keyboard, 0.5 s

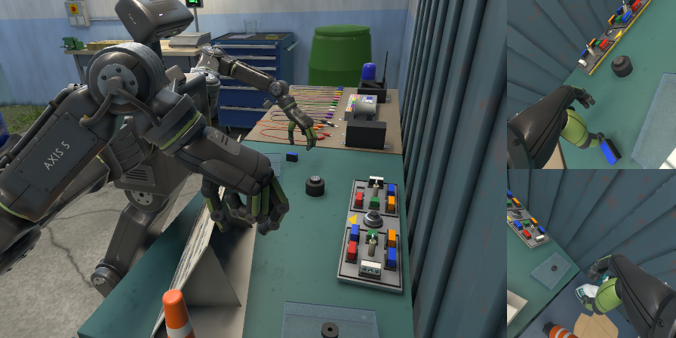R -26 277 369, 0 100 0, 100 0 -5, 35, tips 15 22 124, 24 72 125, 7 72 125, -10 40 66, -22 39 60. L 151 565 1220, 1 100 0, -78 1 62, 60, tips 15 -9 124, 24 -84 125, 6 -84 125, -10 -40 66, -21 -39 59. Base. Camera 660, -2 48 88, 100 5 0

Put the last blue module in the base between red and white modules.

R> a1 L> a26 f24 w52 q12
